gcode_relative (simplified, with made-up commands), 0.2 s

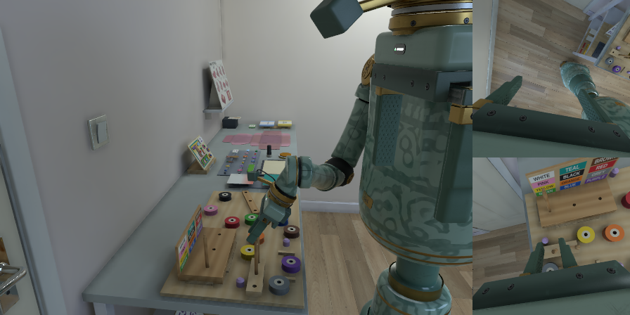R 420 -29 150, 53 -7 -85, -14 -99 0, 30. L 292 450 500, 0 0 -100, 0 -100 0, 110. Base. Camera 441 725 611, 2 -95 -31, -100 -1 -3

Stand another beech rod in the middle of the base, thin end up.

T1 G91 G1 X-3.8 Y1.5 Z-5.0
